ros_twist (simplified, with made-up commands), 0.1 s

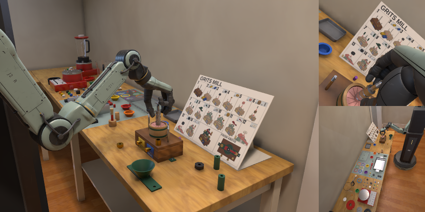R -44 583 953, 1 5 -100, -1 100 5, 34, tips 19 28 149, 31 82 150, 8 81 150, -13 50 77. Base. Camera 815 49 1327, -80 50 -33, 53 85 0

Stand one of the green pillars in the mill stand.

twist: {linear: {x: 0.000, y: 0.000, z: 0.000}, angular: {x: 0.00, y: 0.00, z: 0.00}}
gripper: {position: 0.033}
thumb: {thumb_x: 0.000, thumb_y: 0.000, thumb_z: 0.000}
index: {index_x: 0.000, index_y: 0.000, index_z: 0.000}
middle: {middle_x: 0.000, middle_y: 0.000, middle_z: 0.000}
ring: {ring_x: 0.000, ring_y: 0.000, ring_z: 0.000}
cmd_vel: {linear: {x: 0.000, y: 0.000}, angular: {z: 0.00}}
